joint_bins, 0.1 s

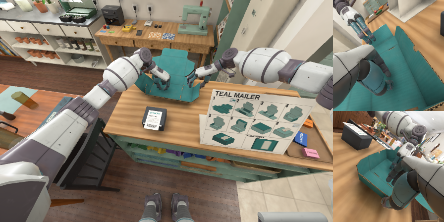R joints 84 47 -95 74 139 -56 -86, 710 -195 63, -1 24 -97, 1 97 24, 49, tips 20 24 154, 30 93 155, 6 93 154. L joints 60 21 -50 70 81 -79 -65, 729 26 22, 1 0 -100, 12 99 0, 1, tips 22 -42 151, 25 -72 153, 9 -54 91. Torso joints 558. Base. Head 0 56. Camera 108 0 647, 56 0 -83, 0 -100 0

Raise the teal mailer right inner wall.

129 126 128 129 127 129 131 99 128 128 128 128 128 128 128 128 128 128 128 128 128 128 128 128 22 128 128 128 128 128 128 128 128 128 128 128 128 128 128 128
